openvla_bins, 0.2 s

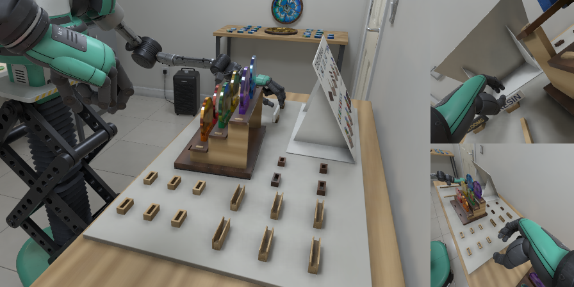R -177 -59 510, -13 65 75, 96 -11 26, 32, tips 15 23 125, 24 71 125, 6 70 125, -10 40 66, -21 39 60. L 188 -130 1201, 45 85 27, -83 29 48, 16, tips 19 -56 117, 23 -87 125, 6 -87 125, -10 -40 66, -22 -39 59. Base. Camera 501, 1 -89 -46

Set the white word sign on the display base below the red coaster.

128 128 128 128 128 128 87 128 128 128 128 128 128 128 128 128 128 128 128 128 128 128 129 132 132 128 126 127 43 128 128 128 128 128 128 128 128 128 128 128 128 128 128 128 128 128 128
